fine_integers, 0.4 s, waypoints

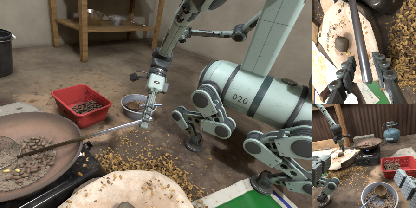R 570 -103 438, -12 99 -11, 92 7 -38, 116. L 272 488 270, -25 54 -80, 54 -61 -58, 34. Camera -14 917 646, 44 -75 -50, -79 -59 18
57041,-10333,43790,-13924,-10488,-7884,11600,27175,48837,27043,-23683,-8173,846,3446

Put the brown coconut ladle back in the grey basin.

57037,-10311,43794,-13921,-10488,-7883,11600,27719,47908,29482,-23647,-8130,938,4970
